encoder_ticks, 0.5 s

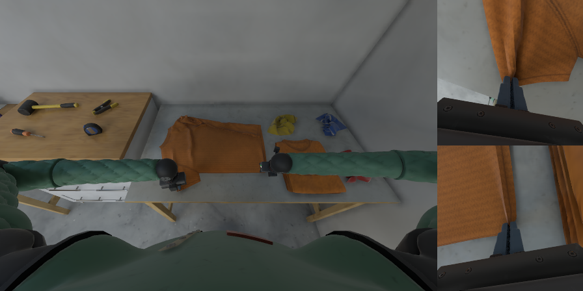R joints 61 63 -104 132 -150 68 -95, 513 -263 826, 34 0 -94, -1 -100 -1, 3. L joints 50 59 -94 137 45 -80 94, 412 207 829, 3 1 -100, 20 -98 0, 3. Torso joints 803. Base. Head 0 53. Camera 134 -1 1554, 60 0 -80, 0 -100 0
2737,2768,862,3550,339,2817,971,3,2620,2718,974,3601,2563,1139,3122,3,803,0,0,2048,2048,2647

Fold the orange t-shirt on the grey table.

2737,2769,862,3550,340,2816,969,1,2619,2720,974,3601,2562,1141,3121,1,803,0,0,2048,2047,2647
